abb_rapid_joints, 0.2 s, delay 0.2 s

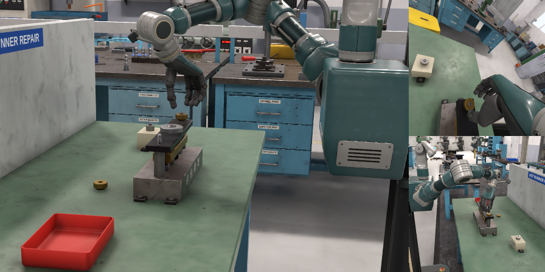R joints 133 37 -130 98 116 -113 168, 463 -241 175, -1 1 -100, -56 -83 0, 38, tips 15 21 124, 21 73 126, 4 73 126, -13 74 122, -28 76 109. Torso joints 573. Base. Camera 172 1201 450, 15 -96 -24, -99 -16 2
MoveAbsJ [133.2,36.7,-130.3,98.2,115.7,-112.5,168.4], vmax, fine, tool0;
g_MoveTo 37.8;
Set_thumb [15.0,20.5,124.4];
Set_index [20.8,73.1,125.6];
Set_middle [4.3,73.5,125.7];
Set_ring [-12.5,73.9,121.8];
Set_little [-27.6,75.8,108.9];
Set_torso [573.5];
Set_base [0.0,0.0,0.0];

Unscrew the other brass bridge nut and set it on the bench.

MoveAbsJ [130.2,36.8,-130.9,99.0,113.9,-109.7,169.7], vmax, fine, tool0;
g_MoveTo 24.6;
Set_thumb [15.0,26.1,124.4];
Set_index [20.8,66.2,125.7];
Set_middle [4.3,66.5,125.7];
Set_ring [-12.5,68.2,121.8];
Set_little [-27.6,69.8,108.9];
